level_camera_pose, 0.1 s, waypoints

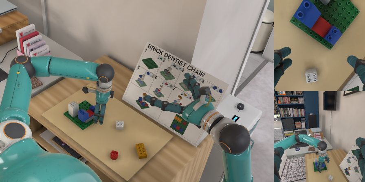R 152 638 729, -61 7 79, 79 -3 61, 126, tips 0 -75 146, 12 74 147, -12 74 147. L -50 1054 1040, -4 99 15, 14 -15 98, 103, tips 0 61 146, 12 -59 147, -12 -59 147. Base. Camera 1140, 6 67 74, 100 -9 0
R538660432439507579579497561126t500500500i500500500m500500500 L487763510496599515514485598103t500500500i500500500m500500500 B500500500

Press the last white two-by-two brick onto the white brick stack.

L493764509497598520550484585088t500495500i500512500m500512500
